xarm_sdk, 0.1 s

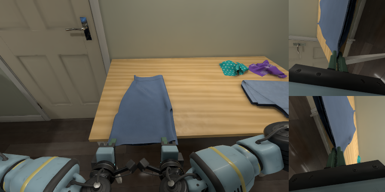R 459 -76 808, 90 0 -43, 43 0 90, 4. L 454 119 807, 90 2 -43, -43 1 -90, 4. Base. Head 0 43. Camera 207 0 1286, 73 0 -68, 0 -100 0
right.set_servo_cartesian([458.6, -76.2, 808.4, 115.5, 0.1, 90.2])
right.set_gripper_position(32)
left.set_servo_cartesian([453.9, 119.4, 806.8, -115.6, 0.8, -89.4])
left.set_gripper_position(34)
base.move(0.0, 0.0, 0.0)
head.move(0.0, 43.0)

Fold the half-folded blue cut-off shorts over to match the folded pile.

right.set_servo_cartesian([440.3, -76.2, 828.6, 122.0, 0.0, 90.2])
right.set_gripper_position(0)
left.set_servo_cartesian([436.6, 119.4, 827.0, -122.2, 0.9, -89.5])
left.set_gripper_position(0)
